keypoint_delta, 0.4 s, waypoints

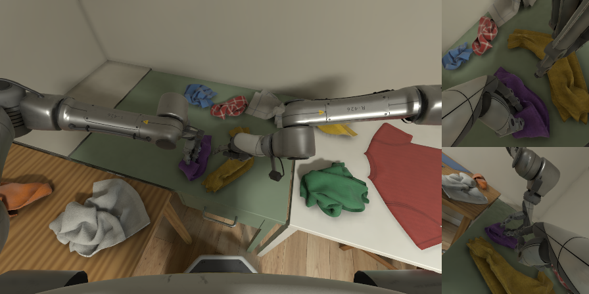R 43 539 343, -21 97 12, -85 -24 47, 0, tips 27 86 102, 31 119 131, 5 43 70, -11 41 64. L -110 579 373, -17 89 -42, -34 -46 -82, 14, tips 16 -33 134, 25 -62 136, 6 -65 135, -11 -68 131. Base. Head 0 53. Camera 1390, 0 80 59, 100 0 0

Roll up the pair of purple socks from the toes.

R500500499501500501501500501t500499502i500500500m500500499r500500500 L501503504504507511495494488t501494500i500511499m500509500r500507500 B500500500 E500500
